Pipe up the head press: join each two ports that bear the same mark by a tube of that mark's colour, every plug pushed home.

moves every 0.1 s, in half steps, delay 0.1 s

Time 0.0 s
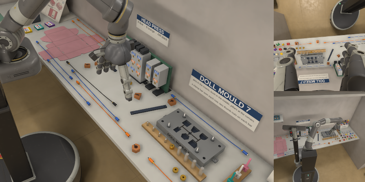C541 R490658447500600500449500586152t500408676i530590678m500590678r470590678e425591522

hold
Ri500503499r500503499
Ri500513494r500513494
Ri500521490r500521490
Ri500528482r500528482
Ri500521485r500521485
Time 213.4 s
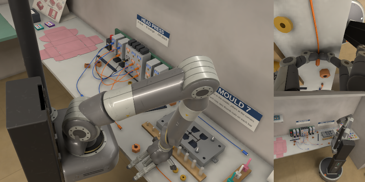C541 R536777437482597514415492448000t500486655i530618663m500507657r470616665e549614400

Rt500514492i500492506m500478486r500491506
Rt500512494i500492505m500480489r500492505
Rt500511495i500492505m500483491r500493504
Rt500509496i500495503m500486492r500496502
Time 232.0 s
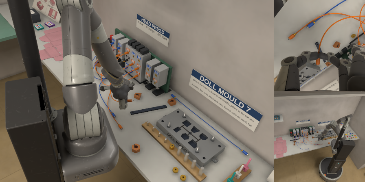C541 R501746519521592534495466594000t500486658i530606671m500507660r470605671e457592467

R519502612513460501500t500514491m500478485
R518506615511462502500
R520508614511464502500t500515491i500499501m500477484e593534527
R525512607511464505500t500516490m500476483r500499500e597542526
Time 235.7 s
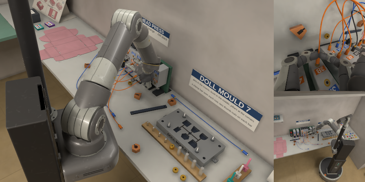C541 R522754569488584553443450566000t500486659i530626656m500507661r470623658e498618481

R513484498
R516486501
R519490506
R520492508
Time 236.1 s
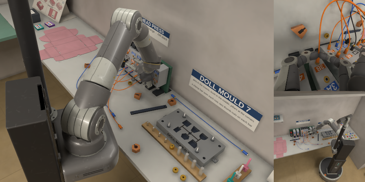C541 R522753569487584552443450566000t500486660i530626656m500507661r470623658e498617481

R524490510
R527490510
R528490512
R531490512
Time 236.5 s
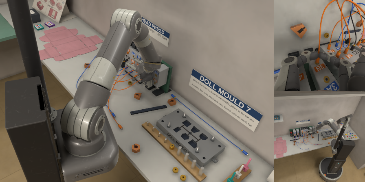C541 R523753569487584552443450566000t500486660i530626656m500507661r470623658e497618481

R532490514
R533490516
hold
R534488513
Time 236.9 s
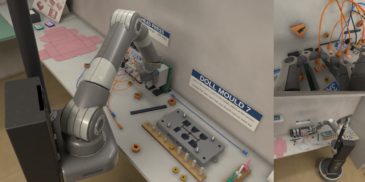C541 R523753570487584552443450566000t500486660i530626656m500507661r470624658e497618482

hold
hold
R535486512
R537486510
R537486510
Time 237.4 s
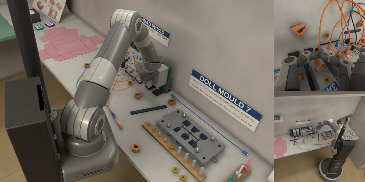C541 R523753569487584552443450566000t500486660i530626656m500507661r470624658e498618482

hold
hold
Rt500511493
hold
hold
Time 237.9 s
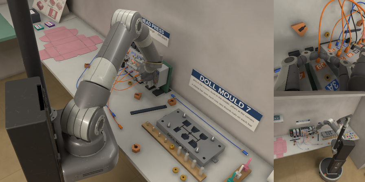C541 R524752570487584552443450566000t500486660i530626656m500507661r470624658e498618481

hold
hold
hold
R531490512
R532490514
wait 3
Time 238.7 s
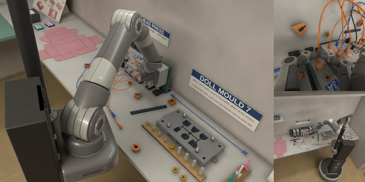C541 R524752570486584552443450566000t500485660i530626656m500507661r470624658e498618482

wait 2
R518492504
R505494497
R499496496
R501496494
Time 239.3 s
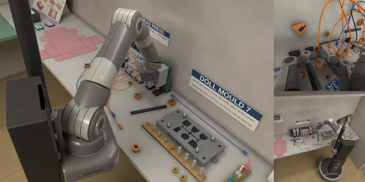C541 R524752569488584553444450566000t500485660i530626656m500507662r470624658e498617481

hold
R500496497
Rt500510494
hold
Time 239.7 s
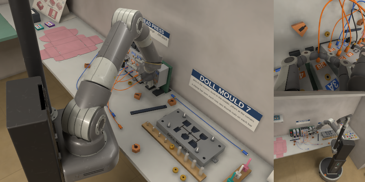C541 R524752569488584553443451566000t500485660i530626656m500507662r470624658e498617481

Rt500501498i500499501m500502498r500502498
Rt500492499m500515498
R499496496t500490498m500517497
Rt500490498
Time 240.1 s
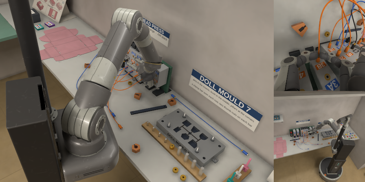C541 R524752569488584553443450566013t500481659i530625656m500517660r470623658e498616480

Rt500496499m500505500
Rm500499501
Rt500501500
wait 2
R499494496
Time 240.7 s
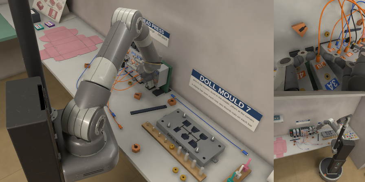C541 R524752569488584553443450566020t500477657i530625657m500521660r470623658e498616480

R499488488
R496484484
R489482481
R483480476
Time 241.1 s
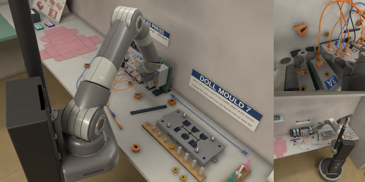C541 R523749566489584553443450566020t500477657i530625657m500521660r470623658e497612478

R476480470
R469480461500504500500
R463482455497510500500
R462484451496514498500
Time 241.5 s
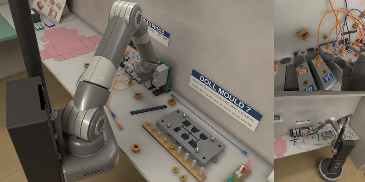C541 R517745559490584554445451567020t500477657i530625657m500521660r470623658e495604473

R464488450496516498500
R469494451493522497500
R477502450490528497500
R476506449489530495500
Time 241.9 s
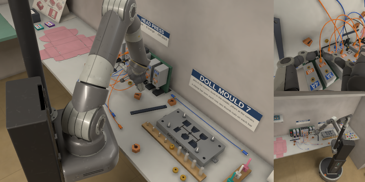C541 R511743548499586551455454577020t500477657i530625657m500521660r470623658e486597469

R478506449489532495500
R481504450489536498500
R483506448489536498500
R483508448489536498500
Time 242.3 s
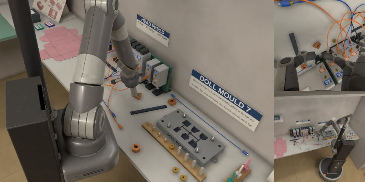C541 R506744536513590542476461589020t500477657i530625657m500521660r470623658e471594469

R481506450487536499500
R483506448487536499500
R485506449487536499500
R482508451488536501500
